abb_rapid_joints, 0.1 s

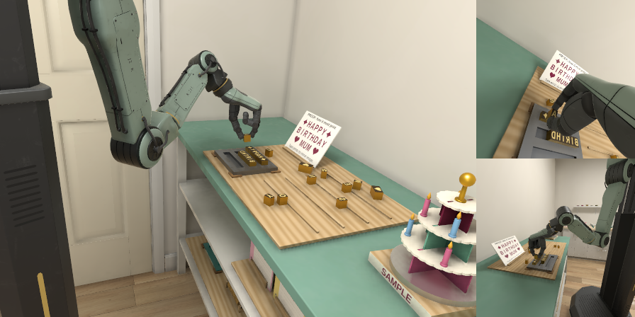R joints -21 7 116 -35 -94 45, 582 68 90, 9 -7 -99, 80 -58 12, 8, tips 19 37 148, 21 74 150, 8 54 75, -13 51 68. Torso joints 635. Base. Camera -246 -674 452, 68 63 -38, 70 -71 6
MoveAbsJ [-20.7,7.2,115.7,-35.4,-94.3,44.6], vmax, fine, tool0;
g_MoveTo 7.5;
Set_thumb [19.0,37.4,148.4];
Set_index [21.0,73.6,149.5];
Set_middle [8.2,54.3,75.5];
Set_ring [-13.4,50.6,67.6];
Set_torso [635.1];
Set_base [0.0,0.0,0.0];

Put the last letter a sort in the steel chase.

MoveAbsJ [-19.1,0.0,121.0,-29.6,-86.5,37.1], vmax, fine, tool0;
g_MoveTo 0.0;
Set_thumb [20.5,45.7,146.2];
Set_index [22.2,65.2,147.8];
Set_middle [8.2,54.3,75.4];
Set_ring [-13.4,50.7,67.5];
Set_base [0.1,0.0,0.0];
